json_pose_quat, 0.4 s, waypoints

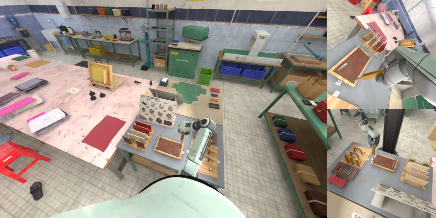R 606 69 246, 26 4 -97, -5 100 3, 6, tips 20 38 149, 22 73 151, 8 54 76, -13 51 68. Base. Head 23 46. Camera 104 31 1009, 64 27 -72, 39 -92 0
{"arm": {"position": [0.606, 0.069, 0.246], "rotation": [0.130, -0.024, 0.991, 0.019], "gripper": 0.006, "thumb": [0.020, 0.038, 0.149], "index": [0.022, 0.073, 0.151], "middle": [0.008, 0.054, 0.076], "ring": [-0.013, 0.051, 0.068]}, "base": [0.000, 0.000, 0.000], "head": [0.401, 0.798]}

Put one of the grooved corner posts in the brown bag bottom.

{"arm": {"position": [0.606, 0.069, 0.181], "gripper": 0.000, "thumb": [0.022, 0.053, 0.144], "index": [0.023, 0.058, 0.146]}}
